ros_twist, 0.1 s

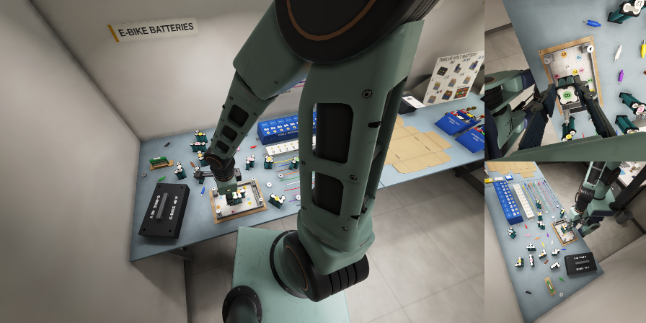R 237 223 136, 0 0 -100, 93 37 0, 39. Base. Camera -9 142 753, 56 6 -83, 10 -99 0

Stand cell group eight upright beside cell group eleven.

twist: {linear: {x: 0.000, y: 0.002, z: -0.096}, angular: {x: 0.00, y: 0.00, z: 0.00}}
gripper: {position: 0.028}
cmd_vel: {linear: {x: 0.000, y: 0.000}, angular: {z: 0.00}}
